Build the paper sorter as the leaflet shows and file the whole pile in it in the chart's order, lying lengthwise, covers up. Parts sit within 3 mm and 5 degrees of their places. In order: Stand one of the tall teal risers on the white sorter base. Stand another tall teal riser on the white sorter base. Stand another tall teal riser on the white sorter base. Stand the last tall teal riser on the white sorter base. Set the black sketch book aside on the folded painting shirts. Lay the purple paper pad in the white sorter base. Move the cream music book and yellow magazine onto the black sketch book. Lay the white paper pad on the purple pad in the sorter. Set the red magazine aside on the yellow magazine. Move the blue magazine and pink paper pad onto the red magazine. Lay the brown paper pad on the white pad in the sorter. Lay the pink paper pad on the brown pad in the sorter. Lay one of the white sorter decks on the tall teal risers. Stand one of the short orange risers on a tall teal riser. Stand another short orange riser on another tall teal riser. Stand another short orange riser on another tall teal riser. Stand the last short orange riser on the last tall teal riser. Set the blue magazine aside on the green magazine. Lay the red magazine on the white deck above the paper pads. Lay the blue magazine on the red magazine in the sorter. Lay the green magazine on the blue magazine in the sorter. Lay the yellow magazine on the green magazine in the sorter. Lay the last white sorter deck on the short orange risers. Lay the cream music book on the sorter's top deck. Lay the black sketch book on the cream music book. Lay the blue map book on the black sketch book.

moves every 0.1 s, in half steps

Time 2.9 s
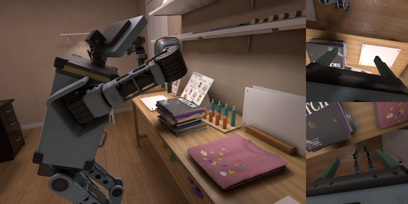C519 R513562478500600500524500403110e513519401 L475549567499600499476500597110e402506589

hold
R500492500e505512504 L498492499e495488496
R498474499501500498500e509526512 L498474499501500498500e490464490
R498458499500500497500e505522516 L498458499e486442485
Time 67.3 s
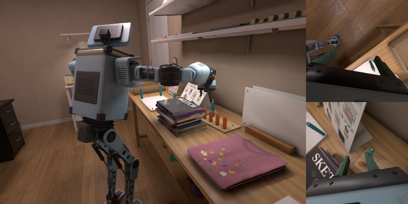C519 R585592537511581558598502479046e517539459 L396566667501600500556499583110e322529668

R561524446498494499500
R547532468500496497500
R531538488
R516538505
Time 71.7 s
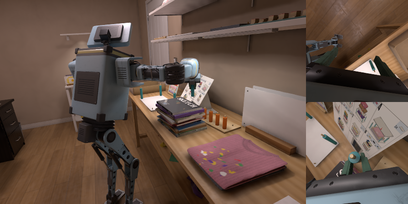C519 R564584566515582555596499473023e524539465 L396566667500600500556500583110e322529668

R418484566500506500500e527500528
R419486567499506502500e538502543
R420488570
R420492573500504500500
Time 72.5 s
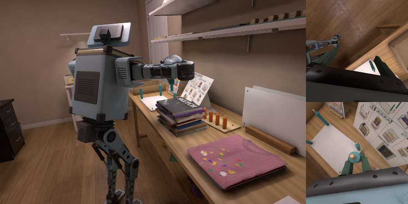C519 R529580597520582553594500465023e543539495 L396566667500600500556500583110e322529668

R420504570500506500500e533496625
R418508569500506500500e522500637
R417514567500504500500e509504642
R416516565500504500500e495508639
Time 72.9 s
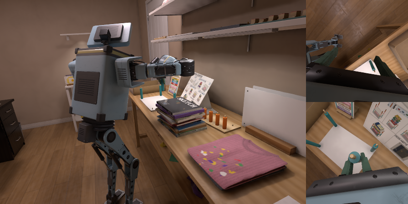C519 R513581610522582553592500462023e548539524 L396566667500600500556500583110e322529668

R416520562500506500500e484510638
R415526559500506500500e471514636
R414528558500504500500e461518628
R414528558500504500500e451518621
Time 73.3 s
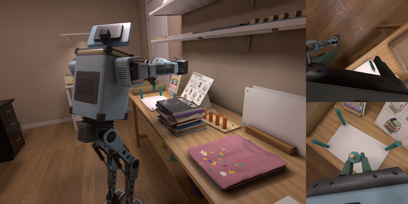C519 R492587625524582552591500458023e542542554 L396566667500600500556500583110e322529668

R413534555500504500500e443522612
R413536552501504498500e436526602
R416538549e430528590
R424538545500502500500e433528575
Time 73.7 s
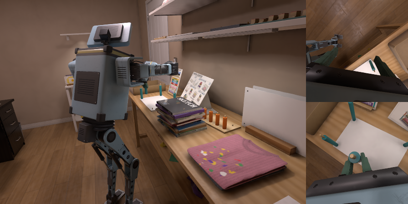C519 R473594637526582551589499455023e528548577 L396566667500600500556500583110e322529668

R434536538502502501500e438526559
R451530528502502501500e454520541
R468520519
R484512508
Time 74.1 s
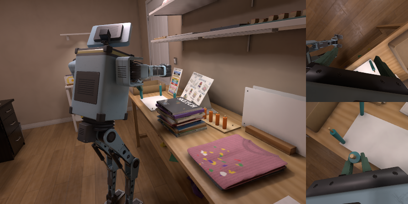C519 R461601644527582550588500453023e518552587 L396566667500600500556500583110e322529668

hold
hold
R500500500
hold
B498496497
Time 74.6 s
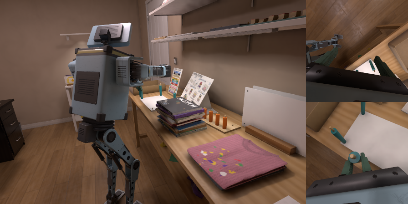C519 R461601644526582551589500454023e518553587 L396566667500600500556500583110e322529668

B494490491
B489484484
B485478479
B482473475
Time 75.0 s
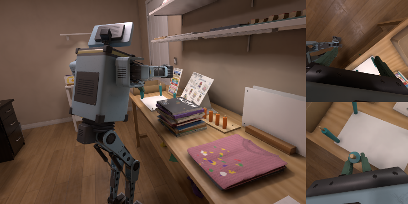C519 R467602635529582549586500450023e522553575 L404566660500600500560500580110e330529664

B481469471
B479467469
B478467469
B479469470
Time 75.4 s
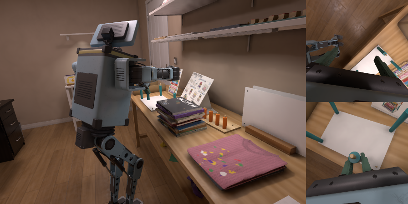C519 R482602613533582547582500442023e530553549 L420566644500600500567500574110e347529655

B481471472
B484474475
B487479480
B490486486
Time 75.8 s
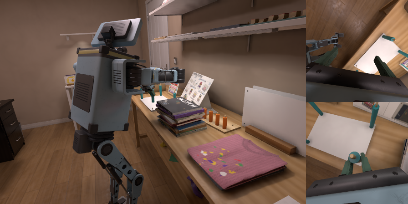C519 R490601596536582544577500437023e535553527 L432566631500600500572500569110e361529647

R498500503498502499500 B495492492
hold
hold
hold
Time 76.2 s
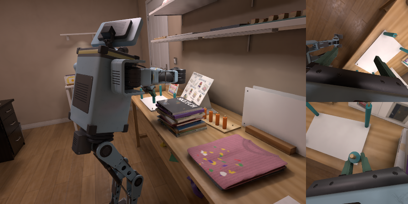C519 R493601591538582543575500434023e535552523 L435566628500600500573500568110e363529645

hold
hold
hold
hold
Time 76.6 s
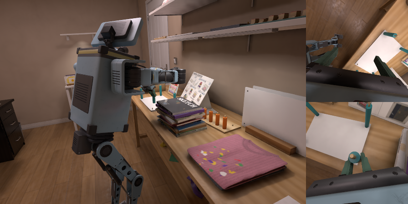C519 R493601591538582543575500434023e535552523 L435566628500600500573500568110e363529645

R489510512
R479520522
R476524522
R481524518
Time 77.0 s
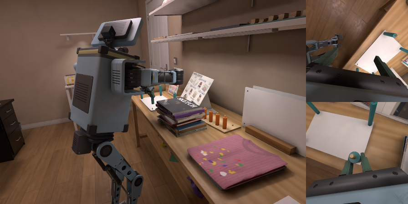C519 R489605595538582543575499434023e532555527 L435566628500600500573500568110e363529645

R489530512
R498530503
R498520499
R500506500502500501500
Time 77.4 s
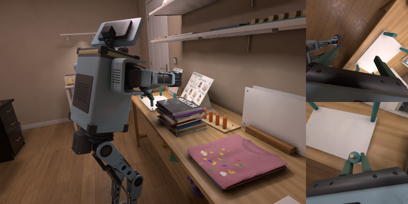C519 R488610596538582543575500434023e530558528 L435566628500600500573500568110e363529645

R500500500
hold
hold
R500504500
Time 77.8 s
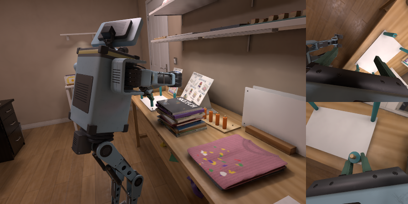C519 R488611596537582543575500434023e530559528 L435566628500600500573500568110e363529645

R501510498
R501512498
R500512500
R500512500e499498502
